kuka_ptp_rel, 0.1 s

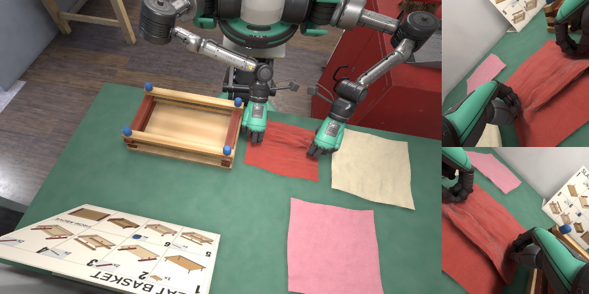R joints 125 21 -111 112 64 -73 100, 512 22 816, -2 0 -100, 100 -4 -2, 0, tips 15 47 125, 24 63 126, 6 58 125, -10 40 66, -21 39 59. L joints 112 70 -101 118 70 -53 35, 549 217 814, -1 0 -100, -94 34 1, 0, tips 20 -51 119, 22 -61 124, 5 -48 120, -10 -42 56, -22 -42 51. Torso joints 132. Base. Camera 950 -67 1511, -48 -4 -88, -10 100 1

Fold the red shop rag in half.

R: SET_index({index_x 0.1, index_y -1.4, index_z 0.1})
L: SET_ring({ring_x 0.2, ring_y -1.4, ring_z -0.4})
